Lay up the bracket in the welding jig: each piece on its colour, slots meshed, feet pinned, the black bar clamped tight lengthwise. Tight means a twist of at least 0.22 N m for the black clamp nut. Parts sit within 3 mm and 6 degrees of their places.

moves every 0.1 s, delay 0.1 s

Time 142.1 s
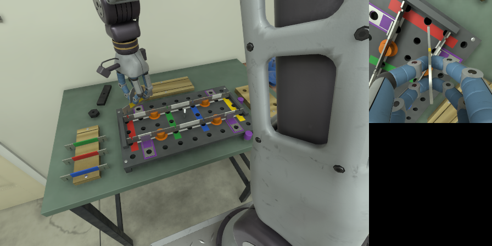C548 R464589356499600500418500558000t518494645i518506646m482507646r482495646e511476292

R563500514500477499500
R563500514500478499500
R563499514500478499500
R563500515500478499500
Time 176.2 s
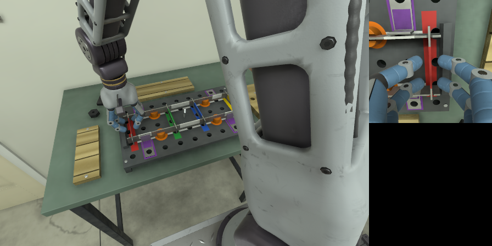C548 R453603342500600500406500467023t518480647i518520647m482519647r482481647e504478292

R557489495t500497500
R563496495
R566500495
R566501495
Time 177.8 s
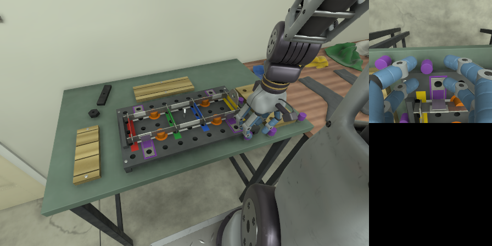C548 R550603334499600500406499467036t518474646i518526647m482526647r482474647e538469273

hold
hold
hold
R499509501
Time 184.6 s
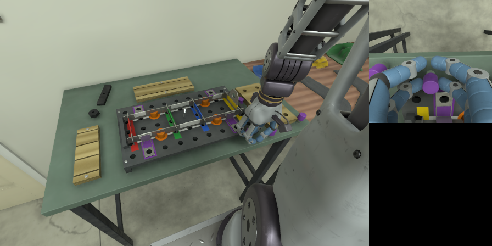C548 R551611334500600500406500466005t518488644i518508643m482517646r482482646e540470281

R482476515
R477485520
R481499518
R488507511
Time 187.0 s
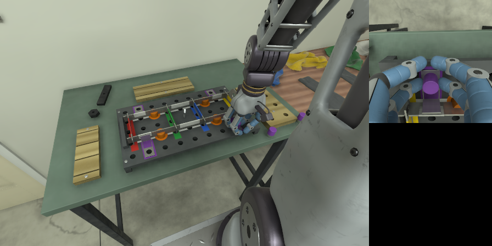C548 R542611342500600500406500466005t518488644i518508643m482517646r482482646e538472287

R500499500t500499500i500501500m500492497r500508497
R500498500t500494501i500507502m500498499r500502499
Rt500489502i500514503m500505500r500495500
Rt500489502i500515503m500507500r500493500
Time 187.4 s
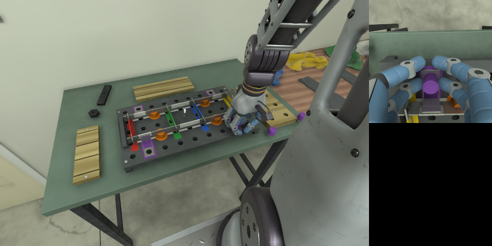C548 R542610342500600500406500466012t518484645i518512644m482518646r482482646e538472286

Rm500508500r500493500
Rm500504500
R500498500m500502500
R500488500t500498500i500502500m500501500
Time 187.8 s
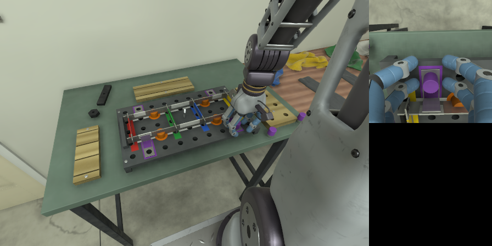C548 R542610342500600500406500466033t518475647i518524647m482525646r482475646e538471286

R504477499
R523474497
R544479495
R558489493
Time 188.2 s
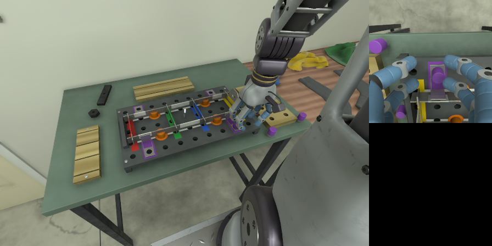C548 R548601341500600500406500466036t518474647i518526647m482526646r482474646e538470279

R560499492
R548509493
R530514496
R514511499
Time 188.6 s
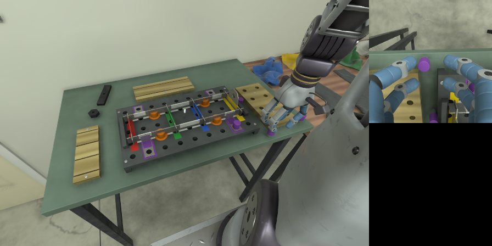C548 R570602338499600500406499466036t518474647i518526647m482526646r482474646e543470278

R505504499
hold
R500500500
R500502500
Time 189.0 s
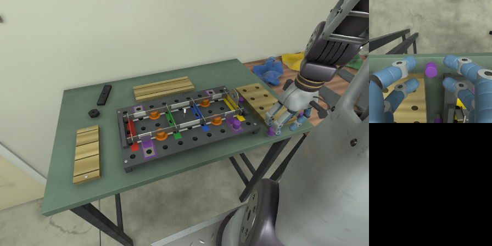C548 R572604338500600500406500466036t518474647i518526647m482526646r482474646e545471281

R500509501
R499517501
R499521500
R499520500
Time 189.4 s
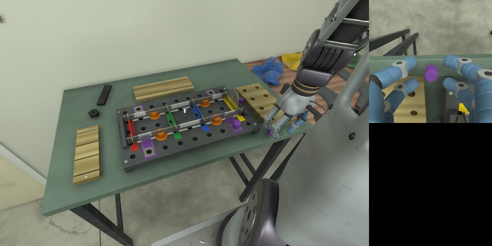C548 R572608338500600500406500466036t518474647i518526647m482526646r482474646e547472284

R500517500
R500513500
R500508500
hold
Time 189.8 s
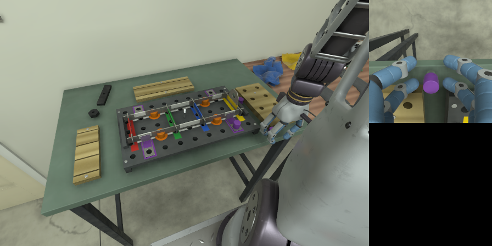C548 R572615338500600500406500466036t518474647i518526647m482526646r482474646e550474290

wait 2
Rt500503500i500497500m500497500r500503500
Rt500507500i500493500m500493500r500506500
Rt500510500i500490500m500490500r500509500
Rt500502499i500497499m500497499r500503499
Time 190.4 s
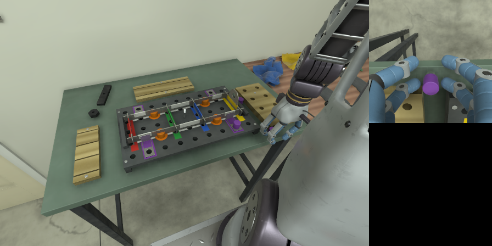C548 R572615338500600500406500466028t518478647i518522647m482522647r482478646e550474291

Rt500505498i500491497m500492497r500508497
Rt500502500i500498500m500500501r500499500
Rt500501500i500499500m500499500r500501500
Rt500502499i500497499m500494498r500506499
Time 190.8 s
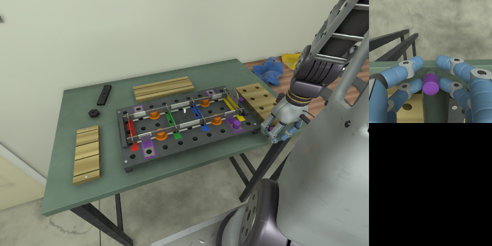C548 R572615338500600500406500466016t518483646i518515645m482519646r482481646e550474291

Rt500504499i500493498m500491497r500509498
Rt500505499i500493498m500490497r500509498
Rt500503499
hold
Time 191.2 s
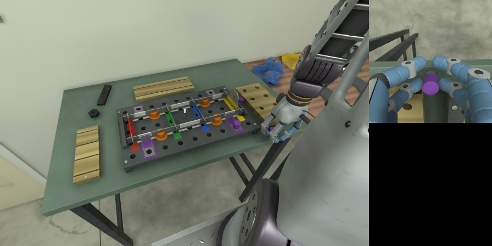C548 R572615338500600500406500466006t518487645i518510644m482517646r482482646e550474291

hold
Rr500509497
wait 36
R500495500
R500487500
R498479499
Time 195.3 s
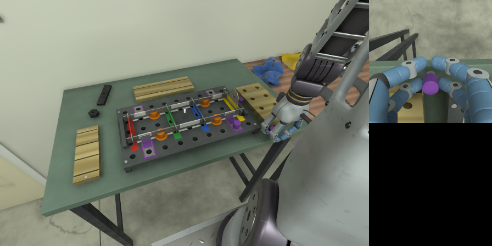C548 R572614338500600500406500466004t518488644i518509643m482517646r482482646e550474291

R493473499
R477475496
R456483491
R442491488
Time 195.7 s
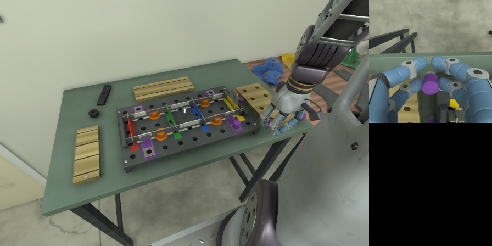C548 R565604337500600500406500466004t518488644i518509643m482517646r482482646e544471281

R437495488
R435496491
R435497495
R435497495
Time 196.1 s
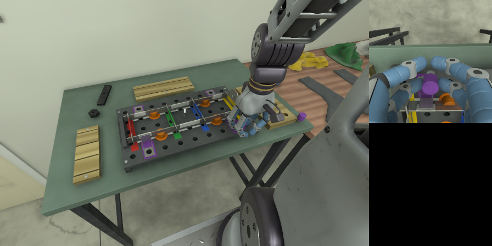C548 R538602333501600500406501466004t518488644i518509643m482517646r482482646e536469270

R435497491
R436497484
R437497479
R438497477
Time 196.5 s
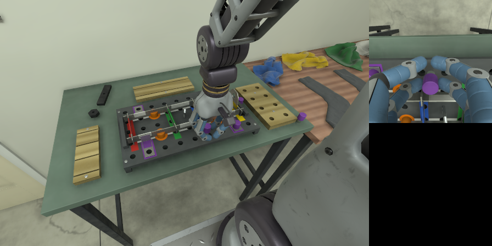C548 R512600328502600500406501466004t518488644i518509643m482517646r482482646e533468268

R437497481
R437498484
R439500486
R448505489
